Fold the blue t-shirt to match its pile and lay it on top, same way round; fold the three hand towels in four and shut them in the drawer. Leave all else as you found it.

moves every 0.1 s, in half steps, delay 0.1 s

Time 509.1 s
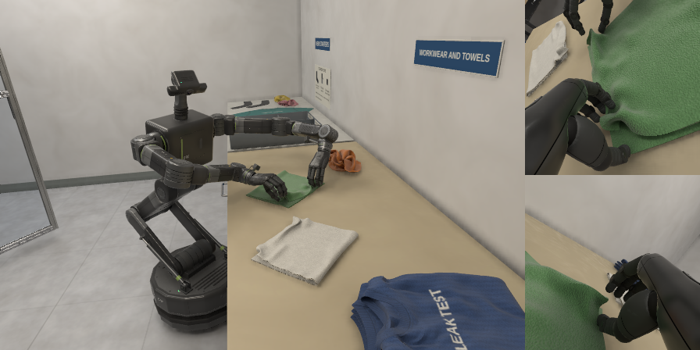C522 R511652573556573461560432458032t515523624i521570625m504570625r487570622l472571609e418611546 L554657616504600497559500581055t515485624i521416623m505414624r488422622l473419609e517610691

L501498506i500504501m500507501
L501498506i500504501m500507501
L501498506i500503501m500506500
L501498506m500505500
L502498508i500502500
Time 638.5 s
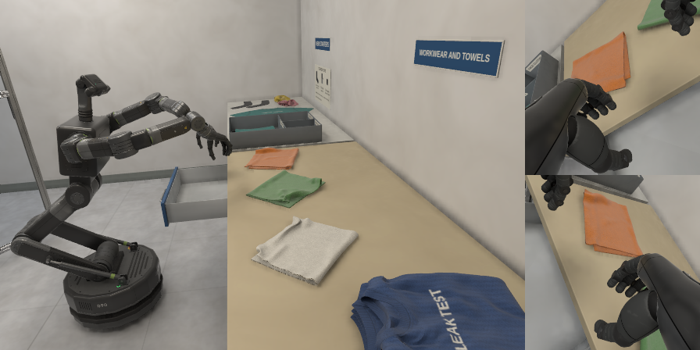C522 R445627638504600505570494571050t515515624i521579625m504579625r487579621l473581609e362591579 L425627682505600501401505486060t515491624i521415626m504415625r487415622l472413609e347579739

B514461532
B515456535
B517451539
B519447543
B520444546
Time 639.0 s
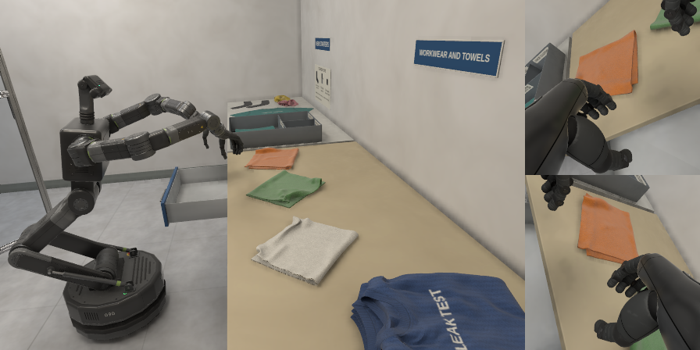C522 R459627641503600505560494580050t515515624i521579625m504579625r487579621l473581609e386591572 L434627682505600502404505474060t515491624i521415626m504415625r487415622l472413609e350579728

B521441548
B522437550
B523435552
B524433554
B526431556
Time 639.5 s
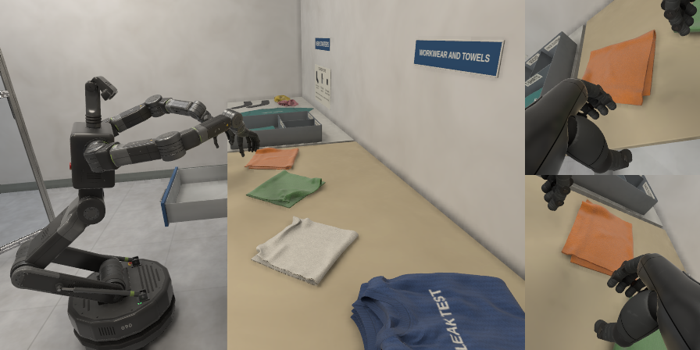C522 R479627647502600506545494589050t515515624i521579625m504579625r487579621l473581609e420591566 L447627683505600503410505457060t515491624i521415626m504415625r487415622l472413609e356579713

B525432555
B525431555
B526430557
B526431556
B525433554
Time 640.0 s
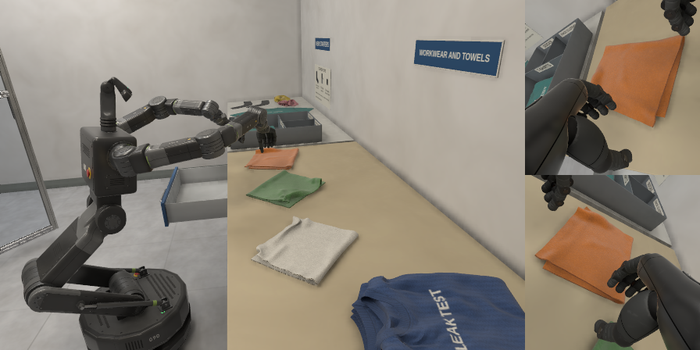C522 R500627659501600506527494596050t515515624i521579625m504579625r487579621l473581609e458591568 L462627688504600504420505440060t515491624i521415626m504415625r487415622l472413609e366578700

B524434553
B523435553
B522437551
B521441547
B520445544
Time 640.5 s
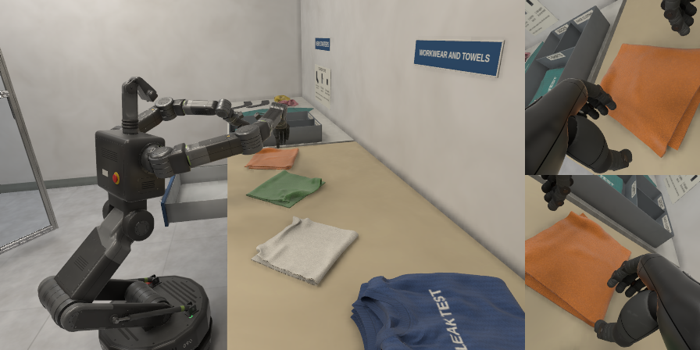C522 R517627673500600506508494599050t515515624i521579625m504579625r487579621l473581609e491591576 L474627694503600504432505426060t515491624i521415626m504415625r487415622l472413609e377578689

B518448542
B516453539
B515457535
B513462530
B511467526
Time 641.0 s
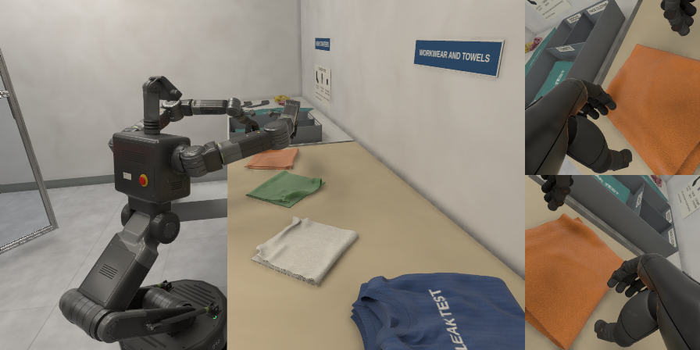C522 R527627686499600506494494600050t515515624i521579625m504579625r487579621l473581609e515591585 L482627701503600505443505418060t515491624i521415626m504415625r487415622l472413609e387578682

B509472522
B507478518
B505484513
B503490508
hold
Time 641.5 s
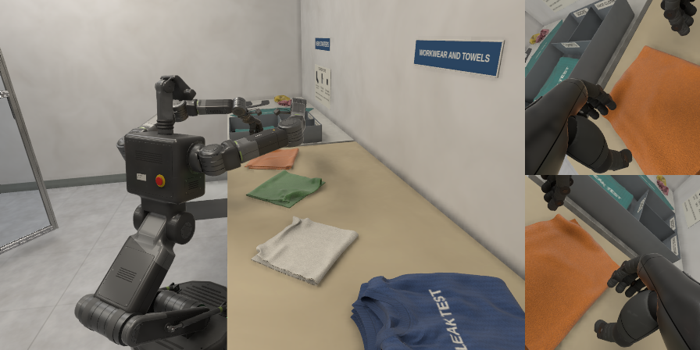C522 R532627693499600506488494599050t515515624i521579625m504579625r487579621l473581609e525591590 L485627704502600505449505414060t515491624i521415626m504415625r487415622l472413609e391578680

hold
hold
R496520514t500495500i500505500m500505500r500505500l500505500 L500520512
R498542526500498500500 L502542524
R497558536l500504500 L502558533
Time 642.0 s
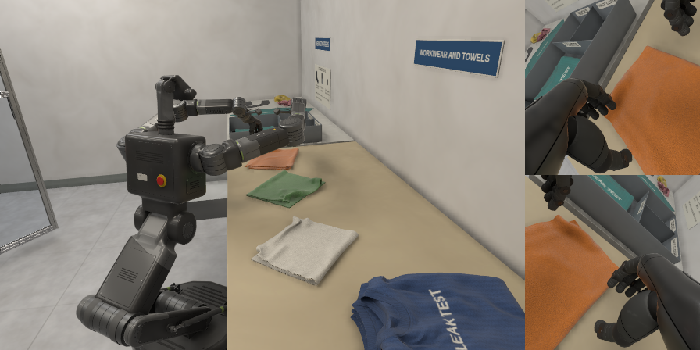C522 R532629694499600506488494599054t515512624i521582626m504582625r487582621l473585609e524593593 L485629706502600505449505414060t515491624i521415626m504415625r487415622l472413609e392581680

R495554537499498498500 L502554533
R491552534499498498500 L501552531
R492550532 L500550530
R493550533500498500500 L500552530e509532500
R495552532 L500552530499502498500
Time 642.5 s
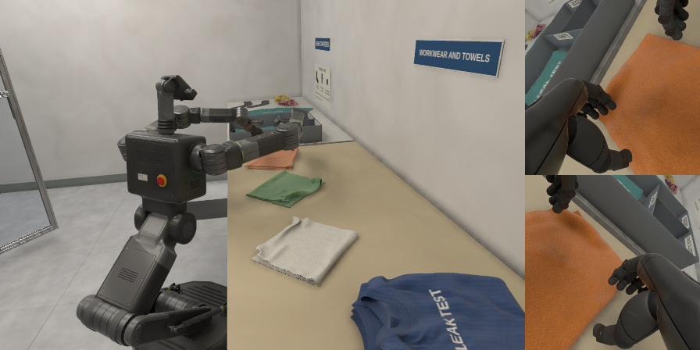C522 R531644703499600505486495599059t515510624i521584625m504584625r487584621l473587609e519600603 L487643714502600505449505414060t515491624i521415626m504415625r487415622l472413609e394590682

R495544521 L499542519
R497532506501500497500 L497532506
R497522499 L497524499
R498524496 L498526496
R496526497e495512507 L497526499
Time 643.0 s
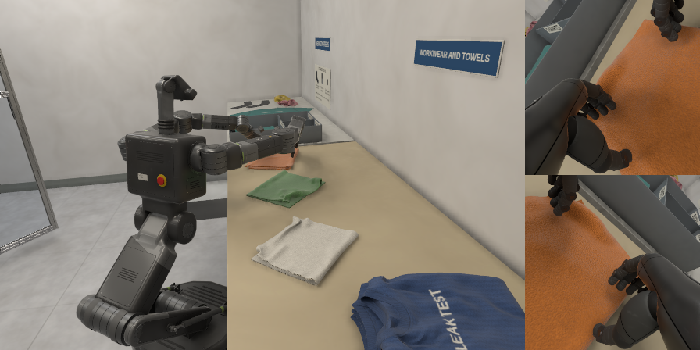C522 R531654707499600505485495599059t515510624i521584625m504584625r487584621l473587609e517605606 L487653718503600504448505415060t515491624i521415626m504415625r487415622l472413609e394595682

R496524500e495510507 L497526499
R497514499e497506506 L497514499
R496506497
Rt500500501
Rt500499501
